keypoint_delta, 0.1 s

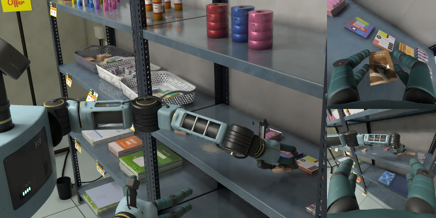R -45 529 852, 43 8 90, 90 4 -44, 112, tips 19 -66 131, 19 66 131, -19 66 131, -19 -66 131. L 312 648 1187, 68 57 47, 71 -35 -61, 46, tips 19 31 131, 19 -31 131, -19 -34 131, -19 34 132. Camera 707, -2 36 93, 100 7 0

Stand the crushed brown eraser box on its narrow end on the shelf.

R500500500500500500500500500 L496482514495506501490545443t500500499i500500500m500513498r500488498
